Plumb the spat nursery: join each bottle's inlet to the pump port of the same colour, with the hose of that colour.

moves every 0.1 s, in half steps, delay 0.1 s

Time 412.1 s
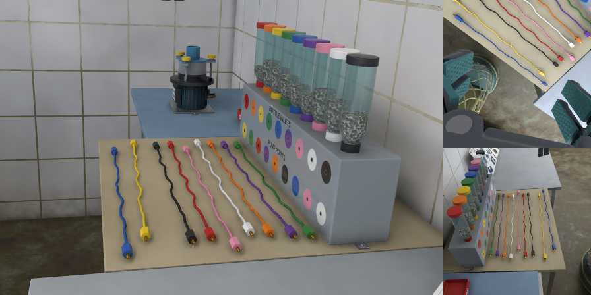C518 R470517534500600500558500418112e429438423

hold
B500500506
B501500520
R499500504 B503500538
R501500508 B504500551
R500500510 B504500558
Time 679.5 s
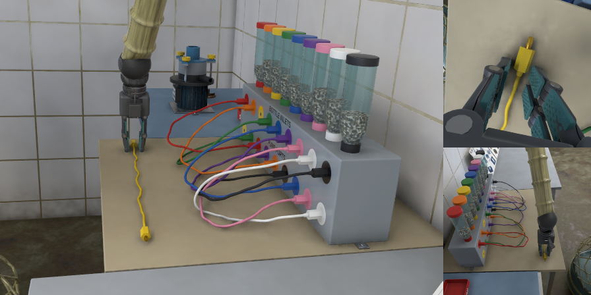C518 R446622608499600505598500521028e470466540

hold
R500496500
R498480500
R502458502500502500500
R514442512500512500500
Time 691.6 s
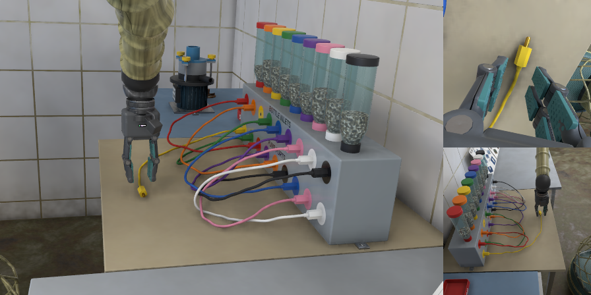C518 R461616537502600495405500470027e469498437

R498524502500500500500e498522500
R498516500
R500506500
hold
R500500502500500500486
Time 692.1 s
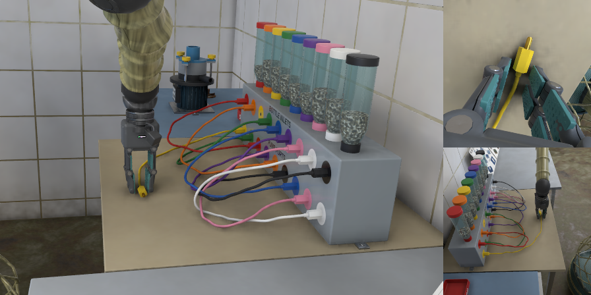C518 R461622537502600495405500470029e469503438

hold
hold
hold
R500496500
R500480500
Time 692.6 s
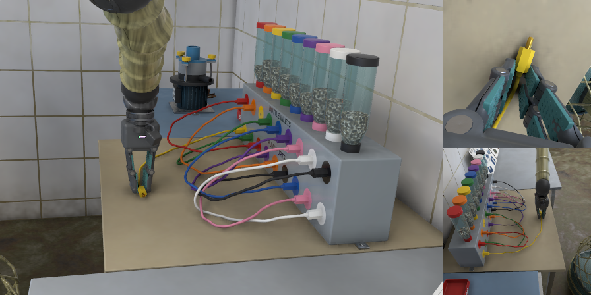C518 R461622537502600495405500470017e469503438

R502460502
R507440517500492500500
R514426537500482500491e510462514
R522424552500474500491e515462531
R527428559498468500491e520458540
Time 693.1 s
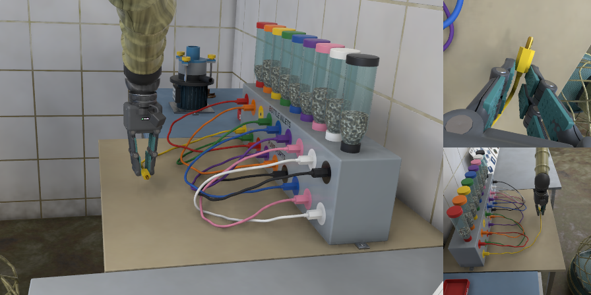C518 R463610541502600495407500464017e470496438

R527442559500464500500
R525456557500464500500
R524472553500464500500
R524484551500464500500
R523490546500464500500e512496538
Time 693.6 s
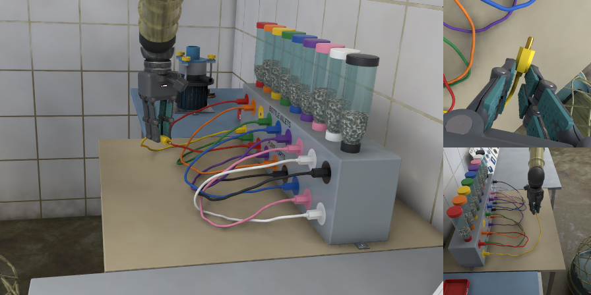C518 R470596556503600495423500436016e475486450

R523492544500464500500
R523492542502464500500
R525490543502464498500
R528492541500464498500e508498538
R528492541500466500500
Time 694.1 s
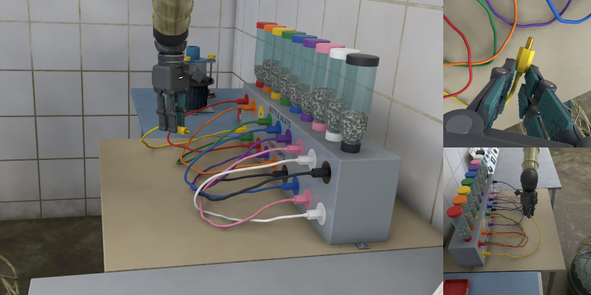C518 R477593568505600497449500414016e478484461

R530492539500464500500
R532492538500464498500
R534490538502464500500e505498531
R538490539502464500500e504502525
R547492536500464498500e504502527
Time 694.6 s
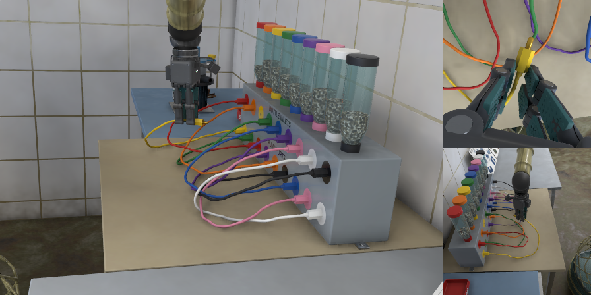C518 R485591579505600499481500402016e480483470

R551492535500464498500e505504533
R559488536500466500500e503498529
R563488535500468500500e503498531
R573492534500472498500e504510537
R583488536502480498500e504506539
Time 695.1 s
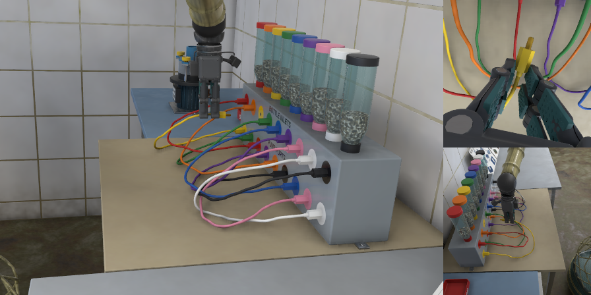C518 R500589588505600500514499401016e481484479

R567506525500490498500e503518533
R543516511500496498500e501522516
R520512503e501510508
R504504499
hold
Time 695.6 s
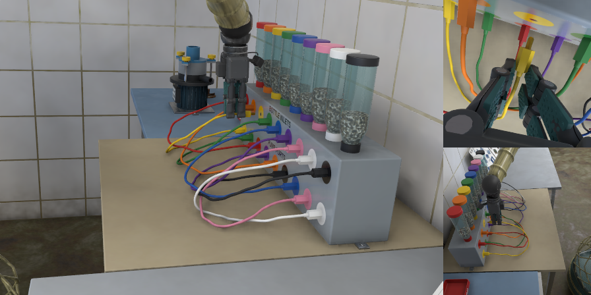C518 R515590594505600501524500403016e481487486

hold
hold
R500500500
R502500502
R505502505500498500500
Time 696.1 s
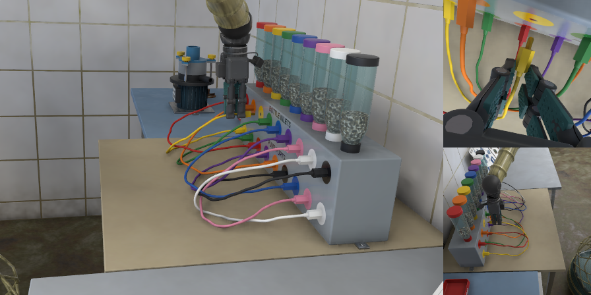C518 R515590593506600501523500403016e481487486

R511502508
R515502509500498502500
R513502506
R510500504
R508498503
